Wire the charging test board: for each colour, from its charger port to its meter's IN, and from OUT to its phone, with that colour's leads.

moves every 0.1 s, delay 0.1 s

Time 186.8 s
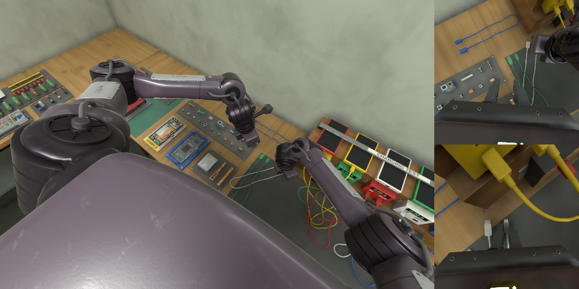C559 R577689330533594509528500404011e574594254 L535653348532594510530500405028e439575340

R501472487500490500500e525502481 L508502496
R501464481500485500500e531502474 L518506494
R502460475500482500500 L534513491
R502463471500481500500 L547519489500501500500
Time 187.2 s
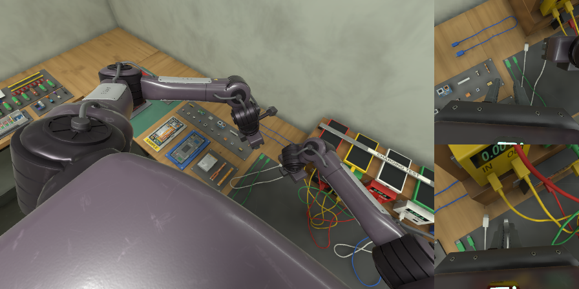C559 R578677324531594516544500410011e585595245 L541656346532594510530500405028e443577340

R503484464500485500500 L554523488
R502507460499490500500 L555523488501501500500
R501524467 L550523488e552511490
R500531480 L541521490501501499500
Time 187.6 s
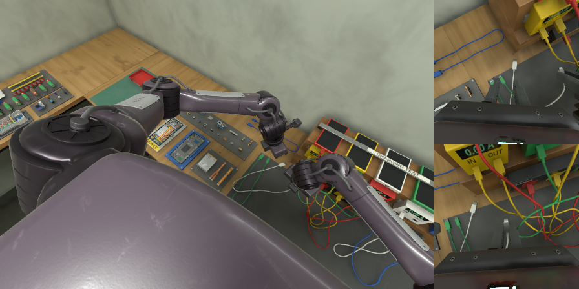C559 R578673309527594521561500421011e596595231 L563666342532594510529500404028e464585338

R499526489 L527516493
R499516494 L514512497
R499507497 L504506499
L500501499
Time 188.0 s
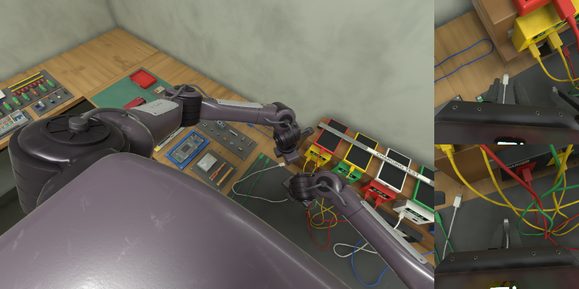C559 R578683305527594521561500421011e597597226 L574673339533594510528500404028e477588334

L499499499500500500500
hold
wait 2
R500499500
R499500501 L499498500
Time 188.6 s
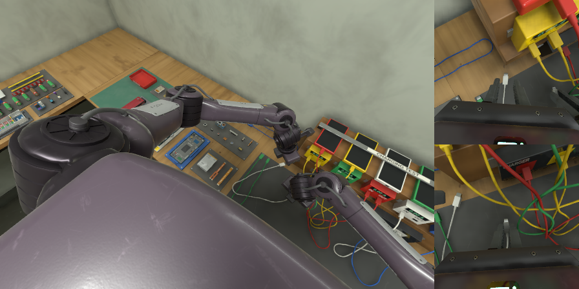C559 R578683305527594521561500421011e597597225 L574673339533594510528500404028e478588334

hold
R499499499
hold
hold
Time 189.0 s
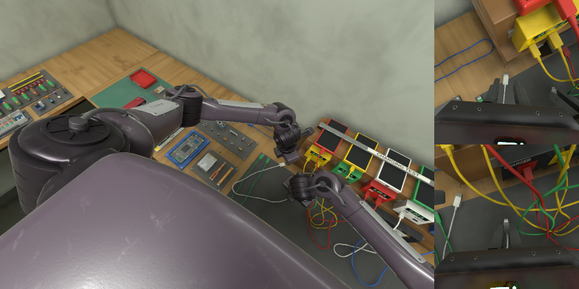C559 R578683305527594521561500421011e597597226 L574673339533594510528500404028e478588334

L499508499
L498517499
L498523499
L498525499500499500500
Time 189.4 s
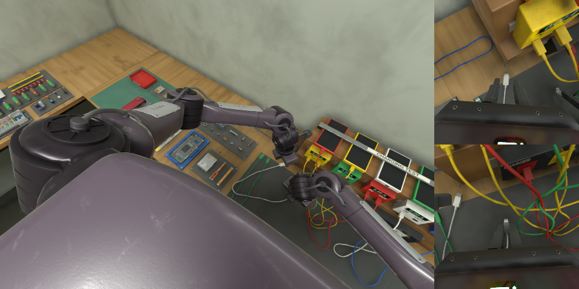C559 R578683305527594521561500421011e597597226 L574678340533594510528500404028e478589333

L498524499
L498520499
L499514499
L499509499
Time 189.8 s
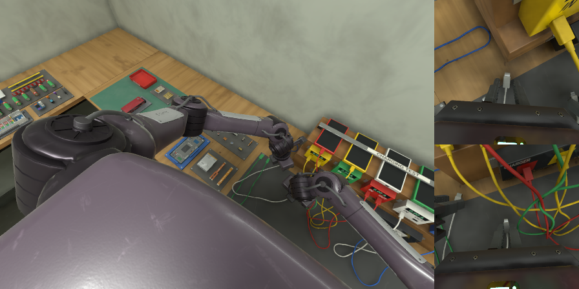C559 R578683305527594521561500421011e597597226 L573688340532594510529500404028e480593329

L499504499
L499501499
hold
L499501499500500500472
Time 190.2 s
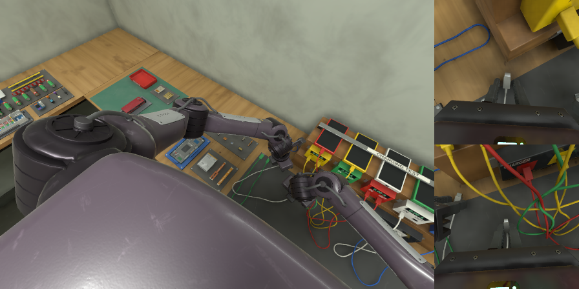C559 R578683306527594521561500421011e597597226 L574689340533594510529500404028e481594329

hold
hold
hold
hold
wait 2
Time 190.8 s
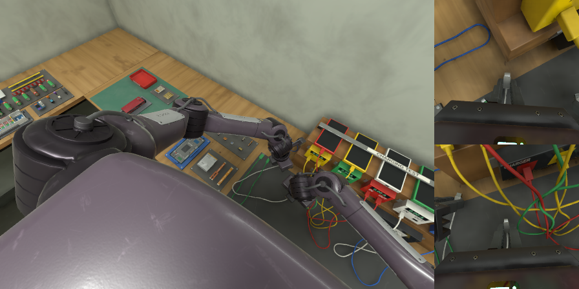C559 R578683306527594521561500421011e597597226 L574689340533594510529500404015e481594329

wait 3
R500490499e503495502
R501479498 L498500497
R504466497501499500500 L495497491
R506455494501497499500 L491491483
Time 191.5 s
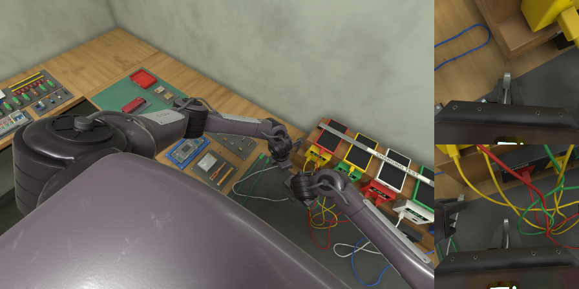C559 R578679305527594521561500421011e598596226 L574690340533594510529500404014e481594329

R509448491502496498500e512487497 L489477477500497499500e484497508
R512445489502496497500e518477499 L488465473501494498500
R516446487503495496500e526461499 L490456474501491498500
R519449485503494495500e532448494 L494452477501489497500
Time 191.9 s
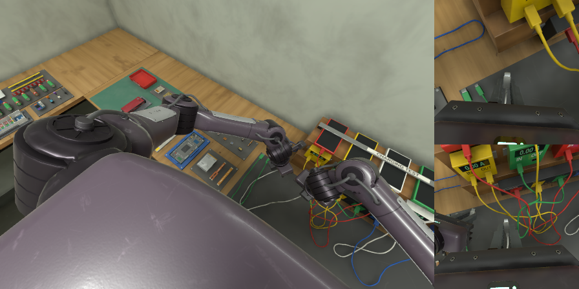C559 R582658302528592526566501425011e604590223 L569681330534593512533500406014e473593332

R525456480504493495500e530448478 L498451480502486496500
R530463475504492495500e525461458 L500451481502484496500
R535477469504493497500e515476441 L502453480503483496500
R537490467503495498500e507484435 L502457481503482497500
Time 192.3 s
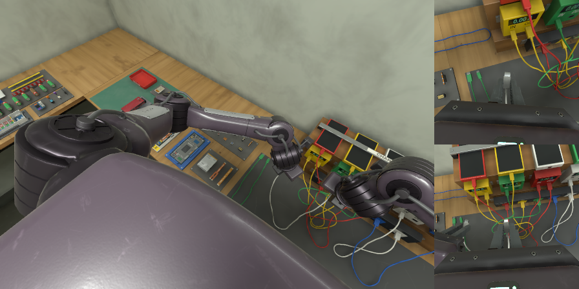C559 R593638294532588535573500432011e617570212 L568660321536591521551500414014e470593332

R530499473 L503467485503484497500e531497493
R521503481 L504477489502488497500e535468511
R515505487500500499500 L502483494502491498500e537445521
R512504490 L498486498501492499500e532446515
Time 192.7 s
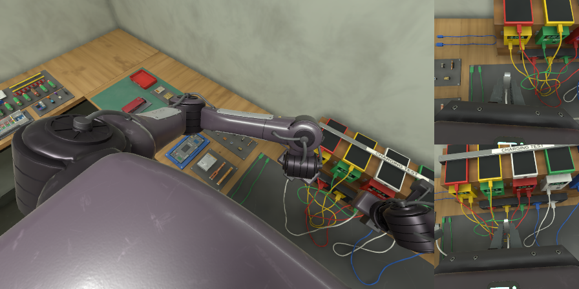C559 R606637283531587538576501435011e617564191 L569645316535588533569499428014e482589333

R509502491 L497489498501493499500e524459507
R504501493 Le514477502
L498497498500499500500
R499499499
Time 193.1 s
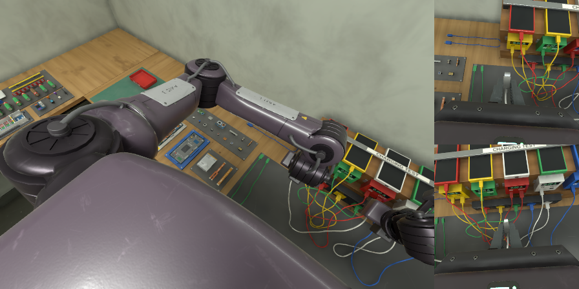C559 R610638279532587538576500435011e616563183 L568641314533586538576500435014e492571337

hold
hold
hold
R498499500 L499499499
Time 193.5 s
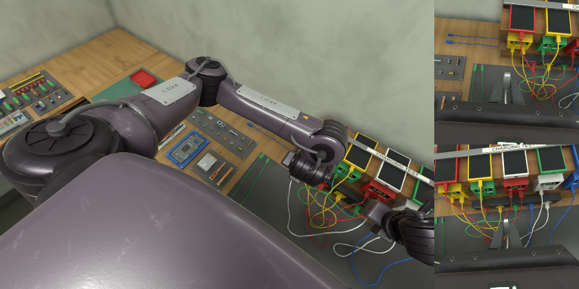C559 R611638278532587538576500435011e616562183 L569641314533587538576500435014e492571337

R497499500
hold
hold
hold
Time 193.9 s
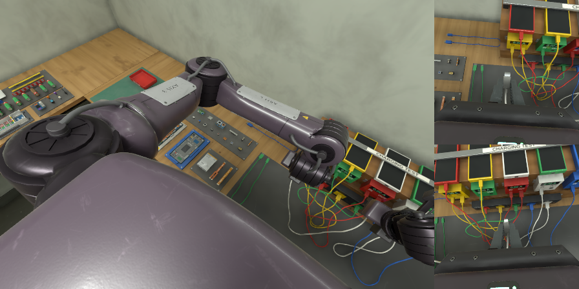C559 R610638279532587538576500435011e616563183 L569641314533587538576500435014e492571337

hold
hold
hold
R504499502499500501500 L502500497498499502500
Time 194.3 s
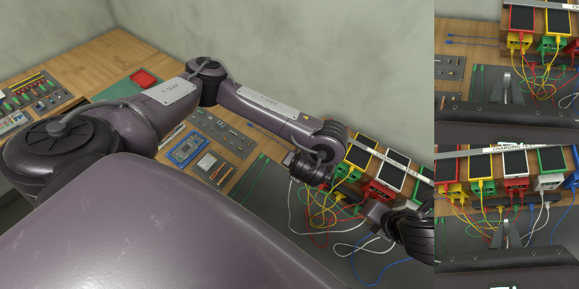C559 R610638279532587538576500435011e616563183 L569641314533587538576500435014e492571337

R511499506498500502500 L507501492496499504500e513497494
R522500512496500503500 L516503486493500506500e523488490
R531502516494500504500 L523505481491500507500e530482486
R537507520494500505500 L526504481493500505500e532482482
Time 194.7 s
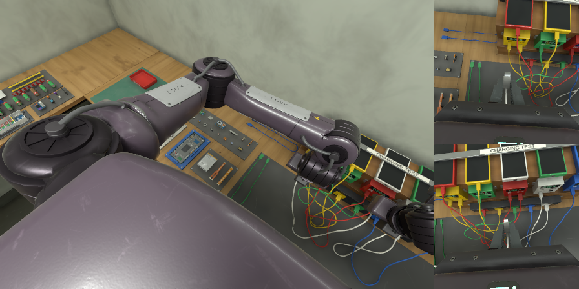C559 R616638282530589535576500435011e618563186 L573642311527590533576500435014e498569334

R538511522494501505500 L525503482496500503500e527491481
R530516520495500504500 L517501487
R520519516497500502500 L509500492
R511518510 L502499496
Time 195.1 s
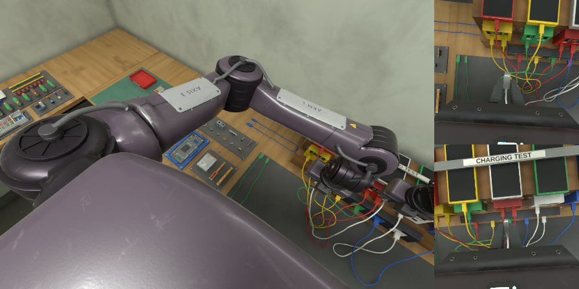C559 R631644290522594527576501435011e618564198 L583644303521594526576501435014e508564327

R505512505 L499499498
R501505501
R499501500
hold
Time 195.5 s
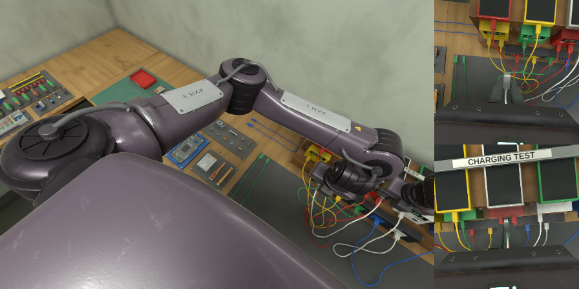C559 R636650293522594526576500435011e618567202 L584644302522594526576500435014e510564325

hold
hold
hold
L497499500
L496499501
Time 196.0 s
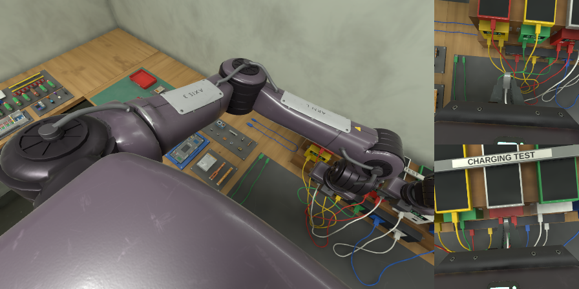C559 R636650294522594526576500435011e617567202 L584644302522594526576500435014e510564325

hold
hold
hold
R502499503
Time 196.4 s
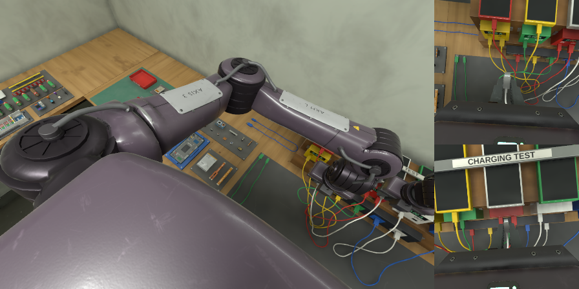C559 R636650293522594526576500435011e618567202 L584644303522594526576500435014e510564326

R505499506
R507499508
R506499508
R504498506
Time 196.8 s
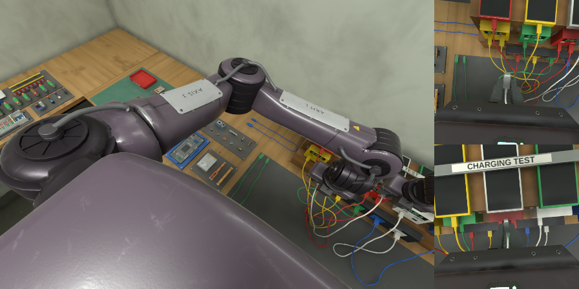C559 R638650296522594526576500435011e617567205 L584644303522594526576500435014e510564326

R502498504
R501498503
R501499503
R502498504
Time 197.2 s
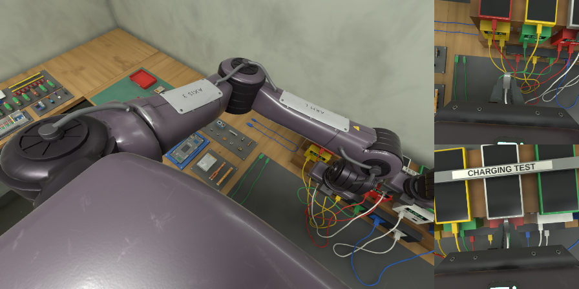C559 R640650298522594526576500435011e617567207 L584644303522594526576500435014e509564326

R503498505500500500500
R504498506 L499500500
R505499507
R506499508
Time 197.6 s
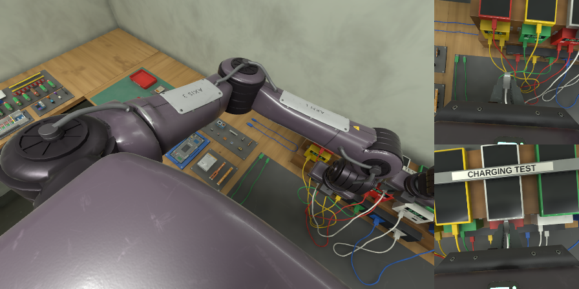C559 R641650299521595525576500435011e618568210 L584644303522594526576500435014e510564326

R506499508
R505498507
hold
hold
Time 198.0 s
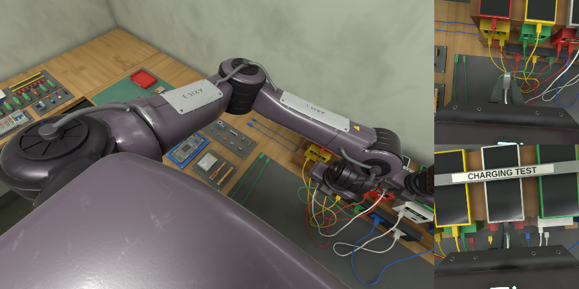C559 R642650300520595524577500436011e618568212 L585644303522594526576500435014e511564327

R502499503502500498511
R499499500
R499498499
R498497499
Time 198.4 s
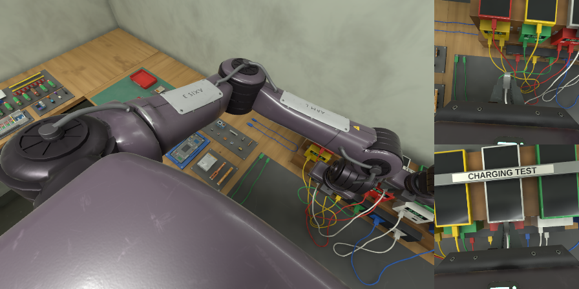C559 R641650300521594525577500436011e617568210 L584644303522594526576500435014e510564326

R495491495
R493483490
R493473480e504487482
R494468470500500499500
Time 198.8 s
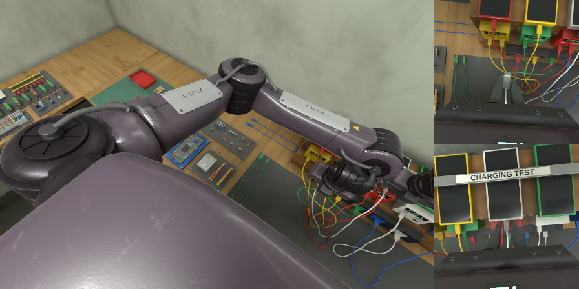C559 R640646297522594526577500436022e617566206 L584644302522594526576500435014e509564325

R497472466501500499500
R499480467501500499506
R500487476
R500493486500499500500
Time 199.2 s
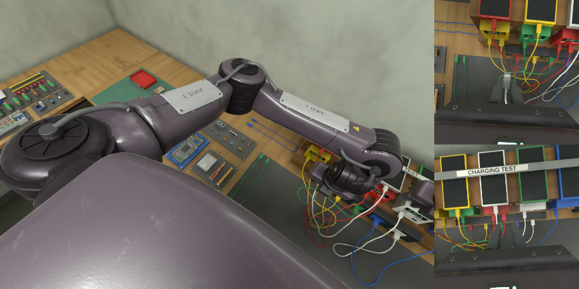C559 R639635284523593527576500436022e618561192 L584644303522594526576500435014e510564326

R499497494
hold
hold
hold
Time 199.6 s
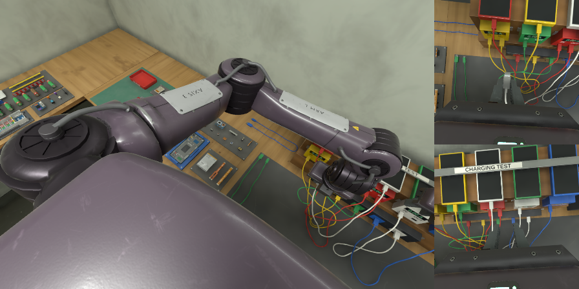C559 R639634280523593528577500436028e618559188 L584644303522594526576500435014e509564326

hold
hold
hold
B500499500
B500495500
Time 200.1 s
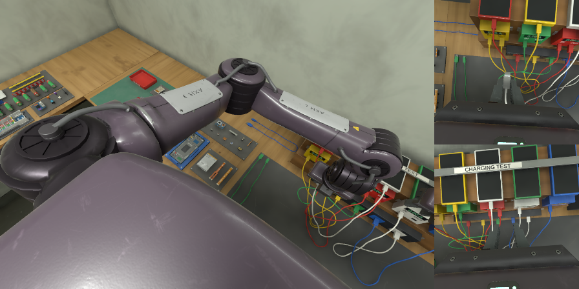C559 R639634280523593527577500436028e618559188 L584644303522594526576500435014e510564326

B500488500
B500480500
B499472500
B499465500
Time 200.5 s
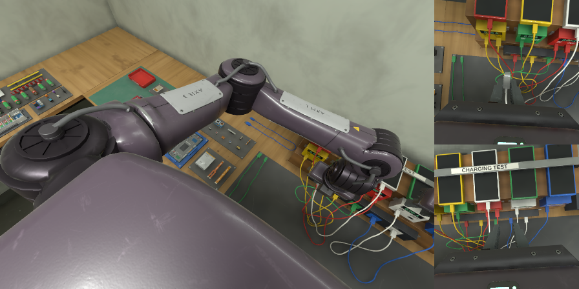C559 R640633280523593527577499436028e619559187 L585644302522594526576500435014e511564325

B500459501
B500454501
R499499500 B499450501
B499447500
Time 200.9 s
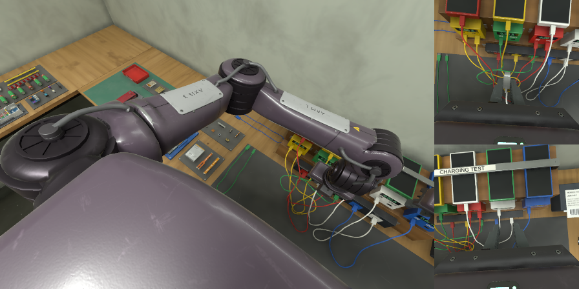C559 R640634280523593527577500436028e618559188 L584644302522594526576500435014e510564325

B499446500
B499446501
B499448501
B500450500
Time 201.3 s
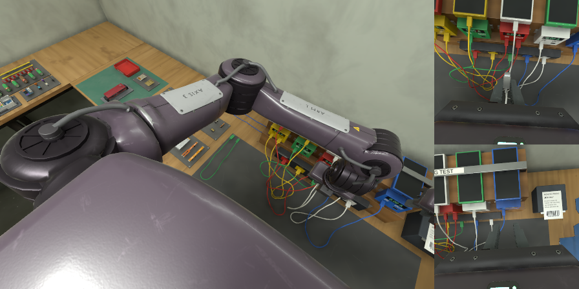C559 R639634280523593527577500436028e618559188 L584644303522594526576500435014e509564326

B500454500
B500459501
B499465501
B499472500
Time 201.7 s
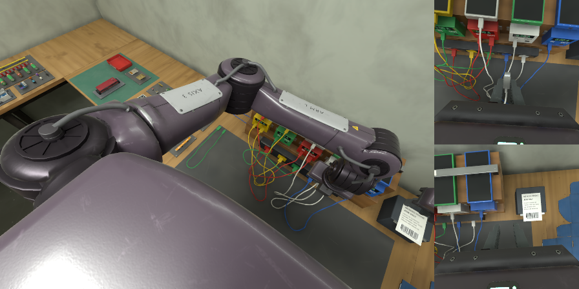C559 R639634281523593528577500436028e617559189 L583644303522594526576500435014e509564327

B500480500
B500488500
hold
hold
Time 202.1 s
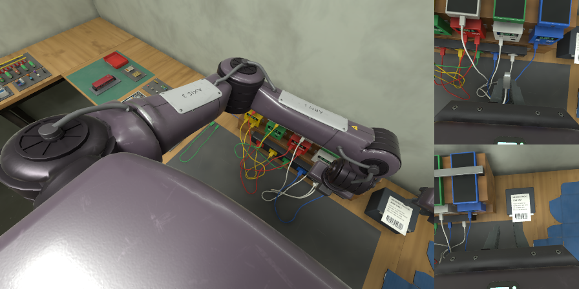C559 R639634281523593528577500436028e617559189 L583644303522594526576500435014e508564327

hold
hold
hold
R499500497 L501500499
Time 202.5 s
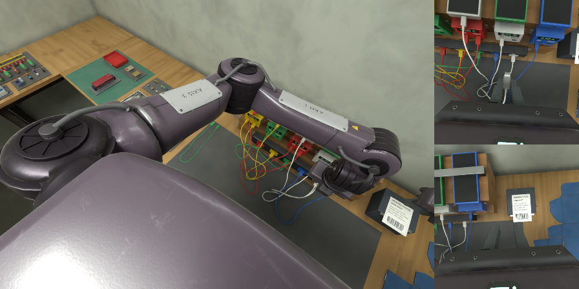C559 R639633280523593527577499436028e618559187 L584644303522594526576500435014e510564325

R495502492 L505503504
R489506483 L510508510
R482513469 L520516517
R477518456500499501500 L528525522500501499500
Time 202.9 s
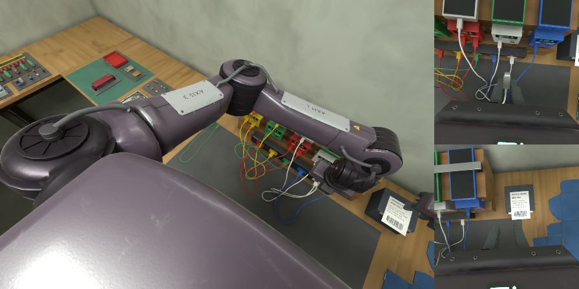C559 R637635277523593527577500436028e617559184 L586646305522594526576500435014e510565325

R477519453 L527530521
R479517458499500501500 L521531518
R484512470 L513525514
R490506483 L506518509
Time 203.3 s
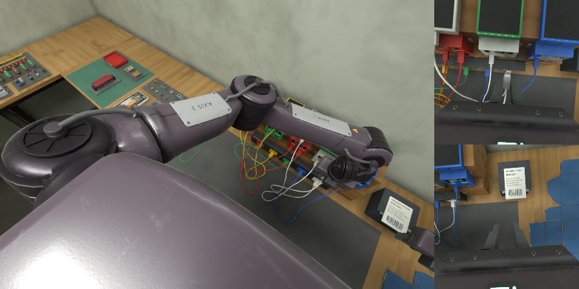C559 R628643258522594527577500436028e611556168 L598659314522594526576500435014e515570318

R494503493 L501509504
hold
hold
hold
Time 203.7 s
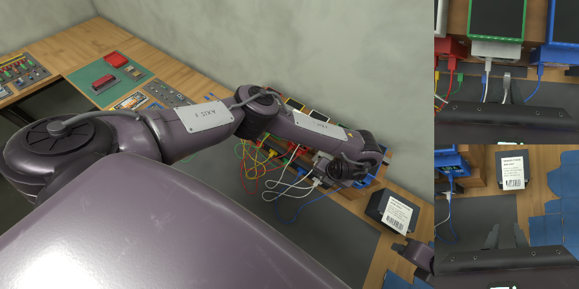C559 R626645254522594527577500437028e610554164 L600664316523594526576500435014e516572315

hold
hold
R498498500
hold
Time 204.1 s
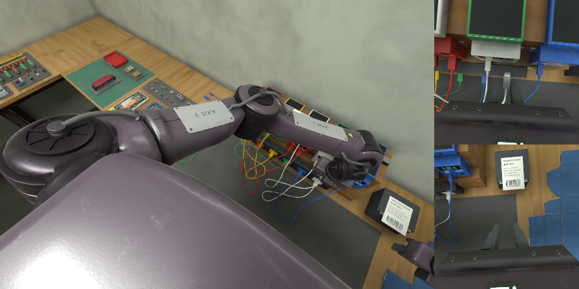C559 R626645254522594527577500437028e609554164 L600664316523594526576500435014e516572315

hold
hold
L500499504
L502499509
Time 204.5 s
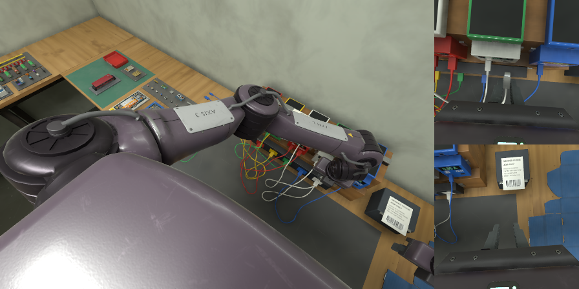C559 R626645254522594527577500437028e609554164 L600664316523594526576500435014e516572315

L503499510
L503499508
L502499506
L501499504501499500500
